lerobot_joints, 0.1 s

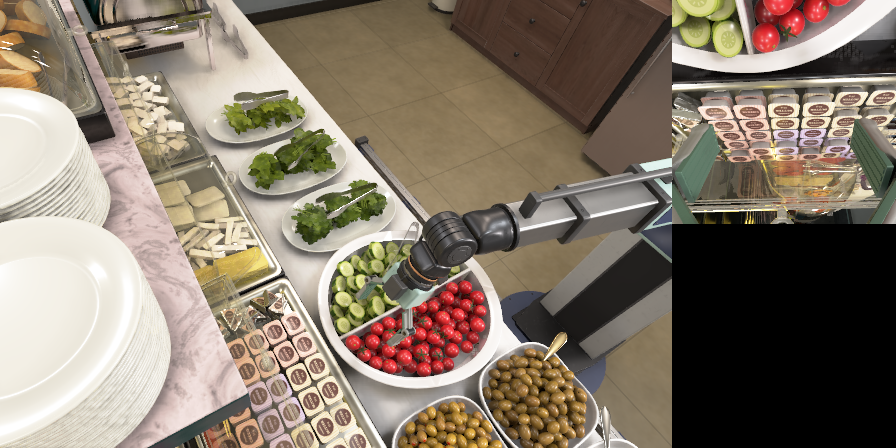R joints 14 88 138 95 8 -61 -17, 826 -173 956, 46 0 -89, 0 100 0, 96. Torso joints 691. Base. Camera 1139 54 1717, -38 -48 -79, -85 51 10
{"j1.pos": 14.5, "j2.pos": 88.1, "j3.pos": 138.0, "j4.pos": 95.0, "j5.pos": 7.7, "j6.pos": -61.4, "j7.pos": -16.6, "grip.pos": 100, "t1.pos": 691.0, "forward.pos": 0.0, "left.pos": 0.0, "turn_left.pos": 0.0}

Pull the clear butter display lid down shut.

{"j1.pos": 15.5, "j2.pos": 87.1, "j3.pos": 139.2, "j4.pos": 96.4, "j5.pos": 8.7, "j6.pos": -59.4, "j7.pos": -18.0, "grip.pos": 100, "t1.pos": 691.1, "forward.pos": 0.0, "left.pos": 0.0, "turn_left.pos": 0.0}
